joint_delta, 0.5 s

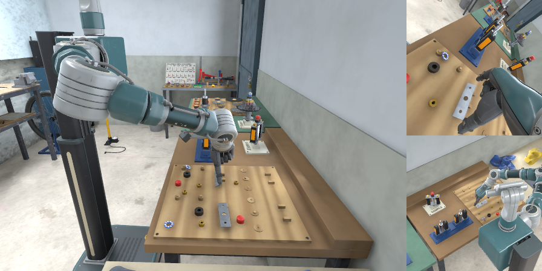R joints 84 59 -107 92 125 -50 -82, 507 -198 37, 9 1 -100, -5 100 1, 72, tips 15 -12 123, 15 105 124, 6 44 74, -10 41 66, -22 39 59. Torso joints 729. Base. Camera 498 -869 440, -6 92 -38, 100 7 1

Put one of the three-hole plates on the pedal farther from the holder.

R498498498501498505501500t500500500i500500500m500500500r500500500l500500500 B500500500
